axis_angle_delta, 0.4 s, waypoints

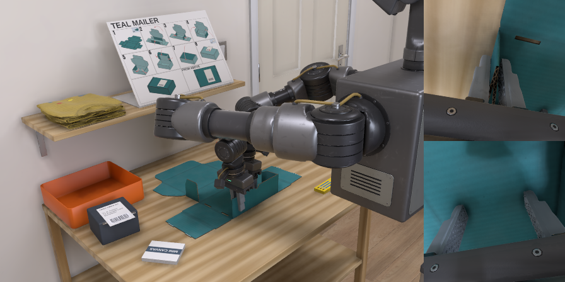R 571 36 16, -1 12 -99, -100 -8 0, 70. L 490 131 34, 1 -12 -99, 100 7 0, 11. Camera -368 898 714, 73 -57 -37, -63 -77 -6

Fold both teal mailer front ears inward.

right position: 0.1 0.0 -0.8; rotation: 0.96 0.27 0.01 0.2
left position: 0.2 0.1 -0.1; rotation: -0.70 0.48 -0.53 0.5; gripper: 1.8
